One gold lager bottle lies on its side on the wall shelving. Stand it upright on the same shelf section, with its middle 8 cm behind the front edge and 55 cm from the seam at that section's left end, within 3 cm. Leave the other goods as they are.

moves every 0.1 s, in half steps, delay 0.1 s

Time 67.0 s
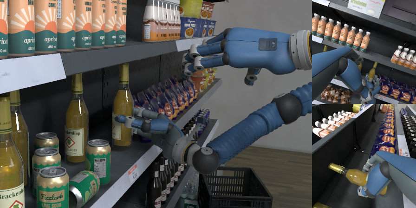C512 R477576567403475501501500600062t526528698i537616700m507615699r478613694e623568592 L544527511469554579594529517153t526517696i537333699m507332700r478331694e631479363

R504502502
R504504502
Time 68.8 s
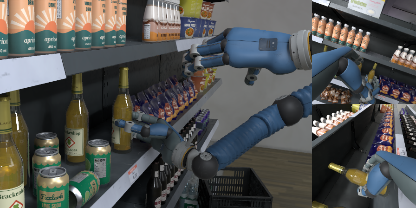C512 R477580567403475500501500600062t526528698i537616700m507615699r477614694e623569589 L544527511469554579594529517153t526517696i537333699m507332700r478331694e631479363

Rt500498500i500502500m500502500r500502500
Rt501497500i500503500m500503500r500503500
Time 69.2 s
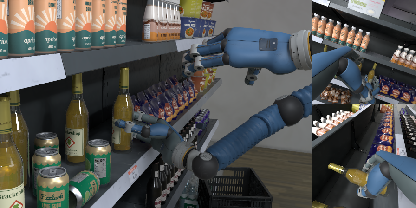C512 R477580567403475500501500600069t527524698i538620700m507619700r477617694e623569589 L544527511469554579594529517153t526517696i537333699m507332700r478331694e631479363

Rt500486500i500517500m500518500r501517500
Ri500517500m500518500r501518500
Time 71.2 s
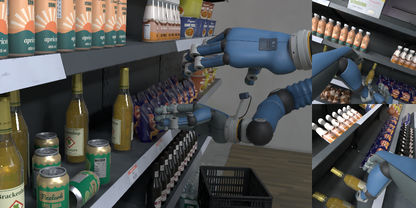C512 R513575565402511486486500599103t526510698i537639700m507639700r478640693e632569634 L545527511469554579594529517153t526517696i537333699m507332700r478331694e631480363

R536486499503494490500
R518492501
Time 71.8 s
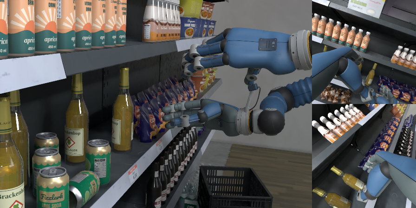C512 R518574564403516484484500599103t526510698i537639700m507639700r478640693e633568637 L544527511469554579594529517153t526517696i537333699m507332700r478331694e631479363

hold
hold
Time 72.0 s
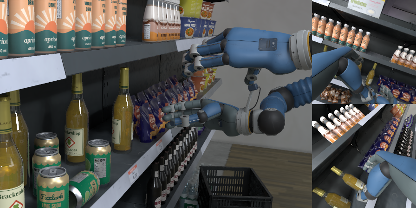C512 R518574564403516484484500599103t526510698i537639700m507639700r478640693e633568637 L544527511469554579594529517153t526517696i537333699m507332700r478331694e631479363

R502498500
R502500500
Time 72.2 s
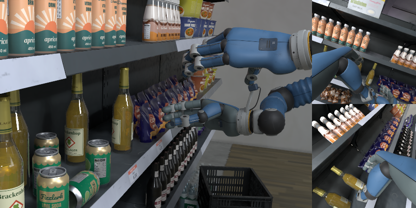C512 R518574564403516484484500599103t526510698i537639700m507639700r478640693e633568637 L544527511469554579594529517153t526517696i537333699m507332700r478331694e631479363

hold
hold
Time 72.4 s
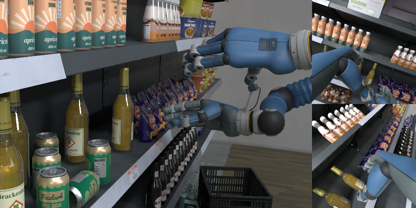C512 R517575564403516484484500599103t526510698i537639700m507639700r478640693e633569636 L544527511469554578594529517153t526517696i537333699m507332700r478331694e631479363

hold
hold
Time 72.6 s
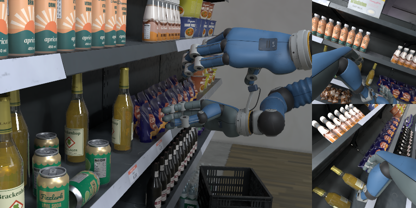C512 R518575564403516484484500599103t526510698i537639700m507639700r478640693e633569636 L544527511469554578594529517153t526517696i537333699m507332700r478331694e631479363

hold
hold
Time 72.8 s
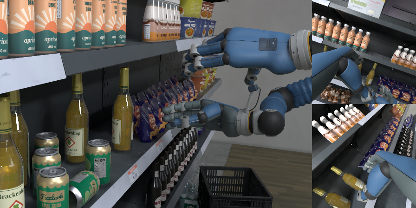C512 R518575564403516484484500599103t526510698i537639700m507639700r478640693e633569636 L544527511469554579594529517153t526517696i537333699m507332700r478331694e631479363

hold
hold
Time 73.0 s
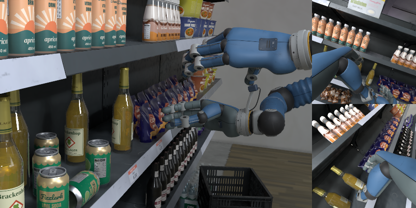C512 R518575564403516484484500599103t526510698i537639700m507639700r478640693e633569636 L544527511469554579594529517153t526517696i537333699m507332700r478331694e631479363

hold
hold
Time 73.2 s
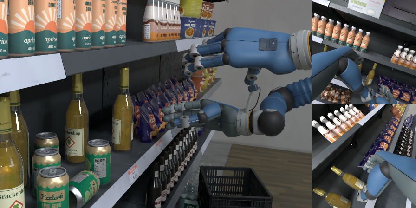C512 R518575564403516484484500599103t526510698i537639700m507639700r478640693e633569636 L544527511469554579594529517153t526517696i537333699m507332700r478331694e631479363

hold
hold
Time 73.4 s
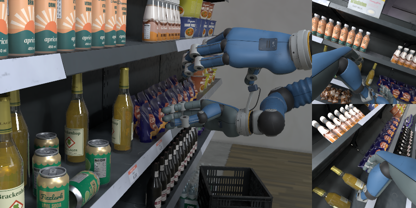C512 R517575564403516484484500599103t526510698i537639700m507639700r478640693e633569636 L544527511469554579594529517153t526517696i537333699m507332700r478331694e631479363

hold
hold
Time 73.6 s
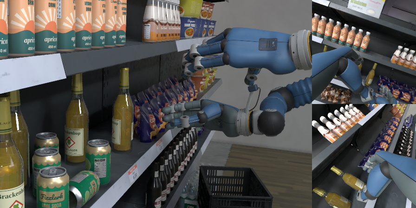C512 R517575564403516484484500599103t526510698i537639700m507639700r478640693e633569636 L544527511469554579594529517153t526517696i537333699m507332700r478331694e631479363

hold
hold
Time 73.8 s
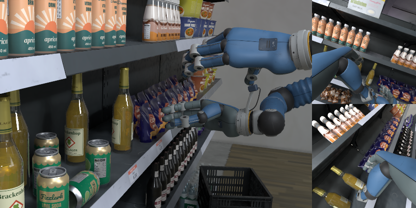C512 R517575564403516484484500599103t526510698i537639700m507639700r478640693e633569636 L544527511469554579594529517153t526517696i537333699m507332700r478331694e631479363

done
